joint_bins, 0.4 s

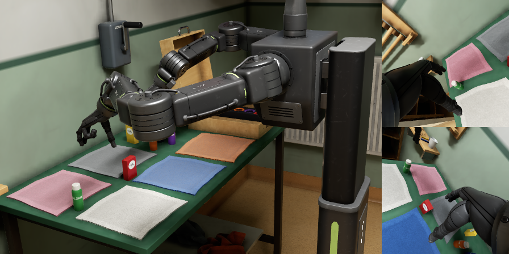R joints 95 19 -101 101 58 -62 68, 527 49 1032, 0 0 -100, 91 42 0, 81, tips 13 -11 103, 20 89 104, 5 90 105, -9 33 60, -18 32 53. L joints 78 68 -81 114 53 -70 61, 537 300 1032, 0 0 -100, -98 -18 0, 81, tips 13 11 103, 20 -89 104, 5 -90 105, -9 -33 55, -18 -32 51. Torso joints 779. Base. Camera -351 1306 1532, 47 -82 -33, -87 -48 -4

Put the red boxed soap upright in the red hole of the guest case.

124 122 127 120 123 125 136 255 128 132 129 128 124 129 128 126 128 128 128 125 128 128 127 125 127 127 121 128 135 122 255 128 124 129 128 132 129 128 130 128 128 128 128 128 128 127 128 128 128 128
